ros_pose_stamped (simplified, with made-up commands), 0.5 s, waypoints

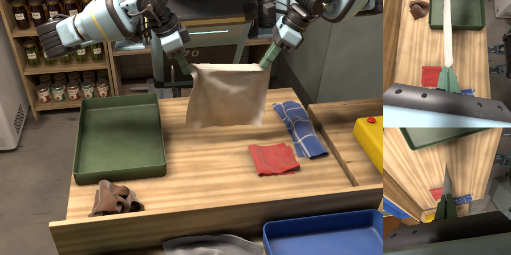R 452 -92 282, 1 36 -93, -100 0 -1, 2. L 455 127 280, -1 -50 -87, -98 19 -9, 2. Base. Camera 1396 -199 832, -78 10 -62, 14 99 -1
right_pose: {position: {x: 0.4518, y: -0.0919, z: 0.2818}, orientation: {x: -0.697, y: 0.694, z: 0.125, w: 0.130}}
right_gripper: {position: 0.0020}
left_pose: {position: {x: 0.4547, y: 0.1266, z: 0.2804}, orientation: {x: 0.606, y: -0.752, z: 0.198, w: 0.168}}
left_gripper: {position: 0.0019}
base: {forward: 0.0000, left: 0.0000, turn_left: 0.000}

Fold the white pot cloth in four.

right_pose: {position: {x: 0.4554, y: -0.1039, z: 0.2579}, orientation: {x: -0.694, y: 0.691, z: 0.142, w: 0.147}}
right_gripper: {position: 0.0030}
left_pose: {position: {x: 0.4577, y: 0.1259, z: 0.2553}, orientation: {x: 0.589, y: -0.707, z: 0.298, w: 0.255}}
left_gripper: {position: 0.0010}
base: {forward: -0.0001, left: 0.0000, turn_left: 0.000}
